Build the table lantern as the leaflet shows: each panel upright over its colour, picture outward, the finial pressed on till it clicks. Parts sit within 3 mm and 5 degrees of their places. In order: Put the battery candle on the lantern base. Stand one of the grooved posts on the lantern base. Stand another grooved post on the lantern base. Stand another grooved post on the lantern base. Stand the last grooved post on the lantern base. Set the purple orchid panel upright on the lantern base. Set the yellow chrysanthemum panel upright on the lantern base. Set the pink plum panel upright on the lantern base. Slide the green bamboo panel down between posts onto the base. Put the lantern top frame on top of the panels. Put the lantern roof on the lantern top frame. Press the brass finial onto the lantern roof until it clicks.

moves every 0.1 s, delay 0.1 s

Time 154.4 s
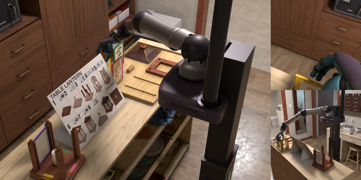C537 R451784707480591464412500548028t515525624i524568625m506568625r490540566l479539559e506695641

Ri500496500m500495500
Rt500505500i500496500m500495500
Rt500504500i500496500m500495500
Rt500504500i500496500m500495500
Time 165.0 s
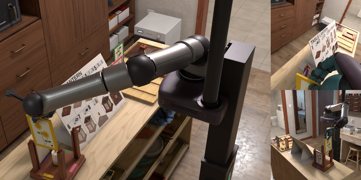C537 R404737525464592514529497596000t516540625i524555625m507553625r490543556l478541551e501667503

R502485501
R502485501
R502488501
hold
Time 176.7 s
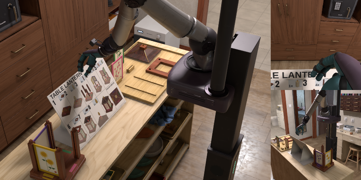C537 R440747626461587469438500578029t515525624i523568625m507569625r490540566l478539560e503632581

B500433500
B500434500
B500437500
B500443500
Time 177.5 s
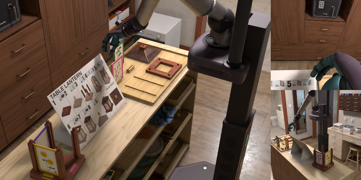C537 R463747667461587469438500578029t515525624i523568625m507569625r490540566l478539560e524632618

hold
hold
hold
hold
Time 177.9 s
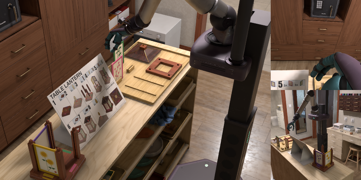C537 R464747670461587469438500578029t515525624i523568625m507569625r490540566l478539560e526632622

hold
hold
hold
hold
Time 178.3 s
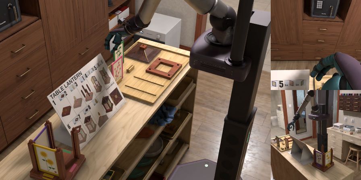C537 R465747670461587469438500578029t515525624i523568625m507569625r490540566l478539560e526632622

R504504512500497500500
R507509525499494501500
R511515542499488501500e481518547
R512519552498482502500e479526560
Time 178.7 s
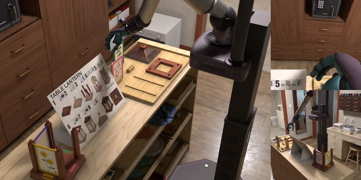C537 R466750676462586466433500575029t515525624i523568625m507569625r490540566l478539560e523634629

R514523558498478502500e479534570
R516525560497477502500e483540574
R516528556497480502500e487543568
R514530548498484501500
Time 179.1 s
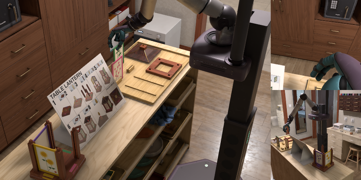C537 R469756692469585457419500558029t515525624i523568625m507569625r490540566l478539560e518642646

R509530530499490501500
R503528514
R500519502
R500510499
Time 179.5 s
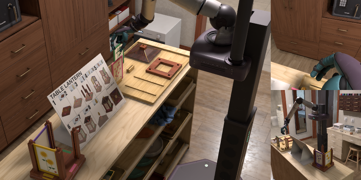C537 R471767702474584453413500549029t515525624i523568625m507569625r490540566l478539560e515656662

hold
hold
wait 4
R500500499
hold
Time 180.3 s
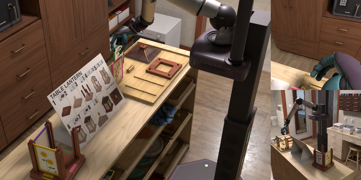C537 R471768702473584453413500549029t515525624i523568625m507569625r490540566l478539560e515657662

hold
hold
hold
R500510497
R499522493
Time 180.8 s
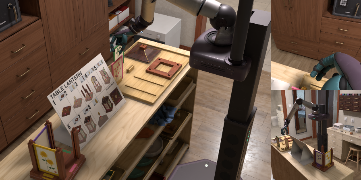C537 R471768702473584453413500549029t515525624i523568625m507569625r490540566l478539560e515657662

R497533489
R496537488e491530500
R495534489
R496528491
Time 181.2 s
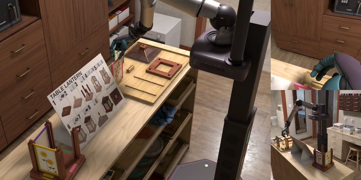C537 R470777699473584453413500549029t515525624i523568625m507569625r490540566l478539560e513663662

R498517494
hold
R501502499
hold
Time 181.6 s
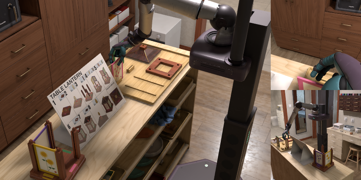C537 R469784696473584453413500549029t515525624i523568625m507569625r490540566l478539560e511669662

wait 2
Rt500506500i500496500m500496500
hold
Rt500506500i500496500m500495500
Rt500505500i500496500m500495500
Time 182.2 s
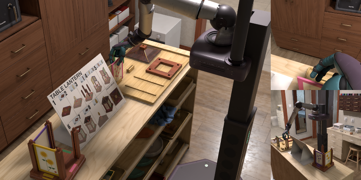C537 R469784696473584453413500549020t515530625i523565625m507565625r490540565l479539560e511669662

Rt500504500i500496500m500495500
Rt499504500i500496500m500495500
Rt499505500i500495500m500495500
Rt500505500i500496500m500495500
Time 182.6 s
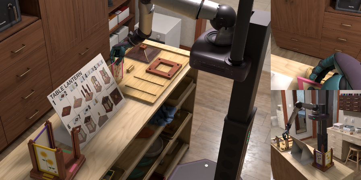C537 R469784696473584453413500549010t515535625i523560625m507559625r490540565l479539560e511669662

Rt500505500i500495500m500495500
Rt500505500i500495500m500495500
R501499500t500500499i500495500m499500500
R501495500t500504499i500497500m499499499
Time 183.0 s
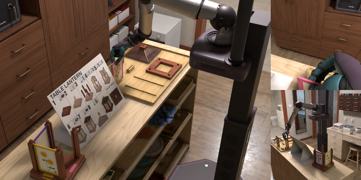C537 R469784696473584453413500549002t515538625i524555626m507555626r490540565l478539560e511669662

R501489500t501510497i499497499m499496498r500500499l500500499
R501481500t502518494i499495497m500493497r500500497l501500497
R501475500t502518494i498494497m500492497
R501473500t501514495i499495497m500493497r500500497l501501497
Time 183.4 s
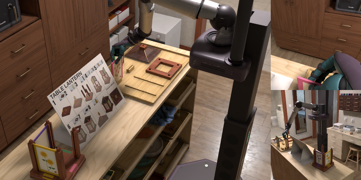C537 R468780696473584453413500549000t515540625i524554625m506555626r490540564l479539558e512665661

R501475500r500500497l501500498
R502483500i499494498l500500498
Rr500500497l500500498
R501496500
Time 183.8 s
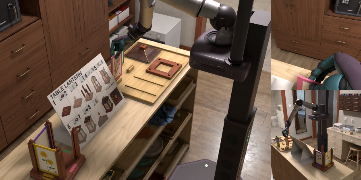C537 R469774696473584453413500549000t515541625i524555625m507555626r490540561l479540555e513660660

Rr500501497l500501498
hold
hold
R501486500t501512496m499492496r500501499l500501498e501492495
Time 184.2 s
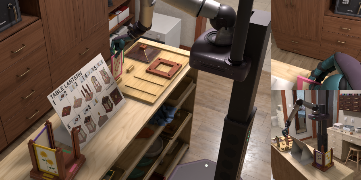C537 R468773696473584453413500549000t515540625i524555625m507555626r490540558l478540553e513659660

R501472500e504482491
R502455500
R502443500t502513495r499501499
R502434500
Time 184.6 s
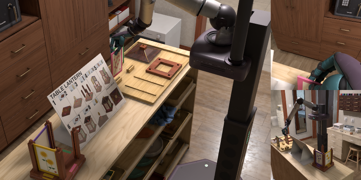C537 R468766696473584453413500549000t515540625i524555625m507554626r490541557l478541551e514654658

R501429500e524451481
R502427499e526452478
R501426498501499501500t501514495r500501500
R500426492504499504500t501513496
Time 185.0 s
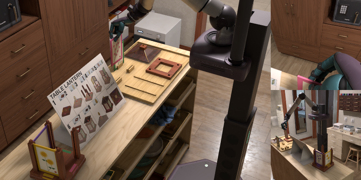C537 R468741696473584453413499549000t515540624i524555625m507554625r490542556l478541551e524634650

R499428485507499508500
R497433473511499512500
R494439462514499514500e544459459
R491449451517500516500e544465455
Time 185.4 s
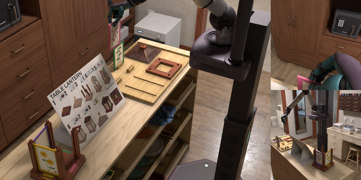C537 R467721692467585459413490548000t515540625i524555625m507554625r490543556l478541551e534623643

R489460442518501516500e541473453
R487472435517503516500e535481452
R486482431515504514500t502514495e527491448
R486490429513505512500t502515494i498493497m498491495e520500442
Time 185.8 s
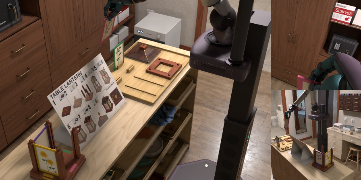C537 R462706673450583477418463544000t515540625i524555625m507554625r490543556l478541551e550612623

R486496428511506510500t502514495m499492496
R485498427509507508500t502515494
R485499428508508507500t502517494i498492497m499491496
R484499428506508505500t502518493i498491496m499491495e522531422
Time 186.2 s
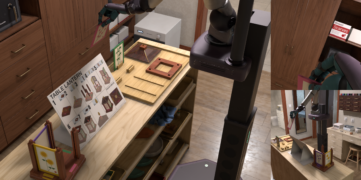C537 R457704650440580491426449543000t516540625i524555625m507554625r490543556l478541551e555615602

R484499428504507503500e526537422
R483499427501506500500e529541426
R483498427499505499500e531545432
R482499427498504497500e530547440
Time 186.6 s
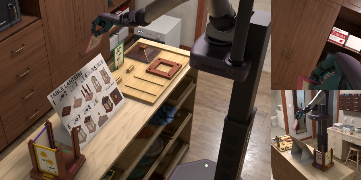C537 R451704627438578500431445547000t516540625i523555625m507553625r490543556l478541551e564627579

R482500428497503495500t501512496i499494498m499494497r500501499
R482502428495502493500
R482504429494500491500t501514495i499493498m499493496
R482506430492498490500t501516494i499492497m499492496
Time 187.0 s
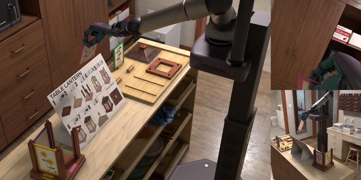C537 R446704606442581499430450551000t516540625i523555625m507554625r490543556l478541551e570638567

R481508431491496489500t501518493i498491496m499491495
R481510432490495488500
R481512433489493488500i498492497
R481514434488491488500
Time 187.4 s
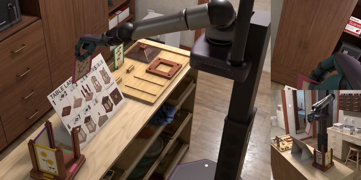C537 R439708580454588488422466552000t516540625i523555625m507554625r490543556l478541551e568646563

R481516435487489488500
R481518436486488489500
R481519436486488490500
R481521436487489492500
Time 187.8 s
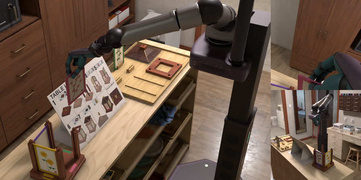C537 R434714560467591474414482547000t516540625i524555625m507554625r490543556l478541551e560645566

R482523437489491494500
R484524442492493496500
R487524449
R492525464497498499500
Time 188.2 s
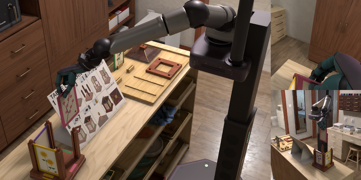C537 R428721539478589459408495539000t516540625i524555625m507554625r490543556l478541551e549651569

R496524479
R499518491
Rt500512496i499494498m499493497
hold
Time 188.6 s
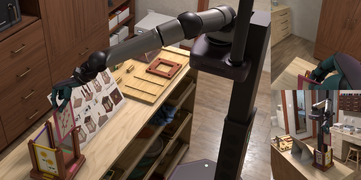C537 R426730529480588457407497538000t516540625i524555625m507554625r490543556l478541551e545661567

hold
hold
hold
hold
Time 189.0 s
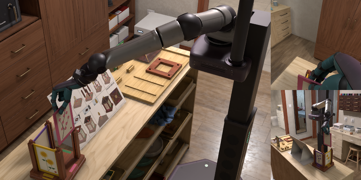C537 R426730529480588457407497538000t515540625i524555625m507554625r490543556l478541551e545662567

R502498502
hold
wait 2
R502504500501497502500
R503508500503494504500
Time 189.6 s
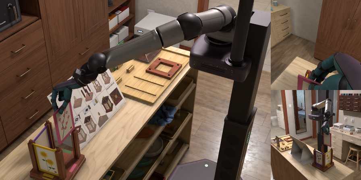C537 R426730529480588457407497537000t515540625i524555625m507554625r490543556l478541551e545661567

R503508500
hold
hold
R502499501500499500500
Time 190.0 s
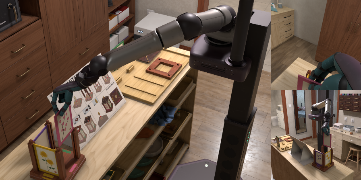C537 R426732529479588458406493533000t515540625i524555625m507554625r490543556l478541551e545661567

hold
hold
hold
hold
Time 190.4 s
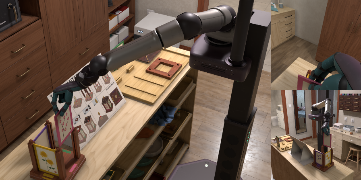C537 R426732529479588458405493532000t515540625i524555625m507554625r490543556l478541551e545661568

R501499501
R501501501
R501503501
R501504501
R501505501
R501506501
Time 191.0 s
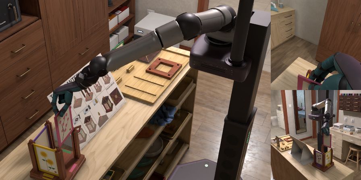C537 R426733529479588458405493532000t515540625i524555625m507554625r490543556l478541551e544662568

R501506501
R502506501
R502505501
R502505501
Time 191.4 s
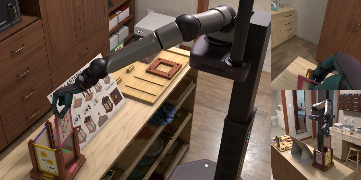C537 R426736529479588458405493532000t515540625i524555625m507554625r490543556l478541551e544663567

R502504501
hold
hold
hold
